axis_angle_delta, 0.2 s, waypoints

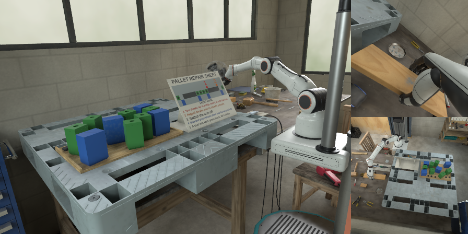R 862 -261 952, -1 0 -100, 100 1 -1, 83, tips 21 13 177, 30 117 178, 6 118 178, -18 118 173, -39 117 156. Base. Camera -329 1265 1396, 72 -63 -28, -67 -74 -6

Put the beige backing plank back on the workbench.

position: 2.0 0.5 -3.0; rotation: -0.17 -0.98 -0.04 1.0; gripper: 6.8; thumb: 0.0 3.6 -0.5; index: -0.1 -1.9 -0.2; middle: 0.0 -1.1 -0.2; ring: 0.0 -0.5 0.0; little: 0.0 0.0 0.0
base: 0.0 0.0 0.0
